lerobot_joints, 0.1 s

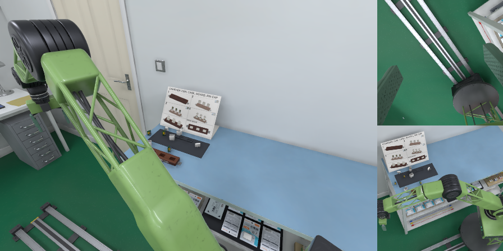R joints -9 41 73 0 66 9, 978 141 1073, 0 0 -100, 0 -100 0, 104. Torso joints 593. Head -42 33. Camera 6 135 1534, 62 -56 -55, -67 -74 0
{"j1.pos": -8.7, "j2.pos": 41.3, "j3.pos": 72.9, "j4.pos": 0.1, "j5.pos": 65.9, "j6.pos": 8.7, "grip.pos": 100, "t1.pos": 592.8, "pan.pos": -42.3, "tilt.pos": 33.1}

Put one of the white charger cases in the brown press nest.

{"j1.pos": -8.8, "j2.pos": 41.2, "j3.pos": 72.9, "j4.pos": 0.0, "j5.pos": 65.9, "j6.pos": 8.8, "grip.pos": 100, "t1.pos": 592.8, "pan.pos": -42.3, "tilt.pos": 33.1}
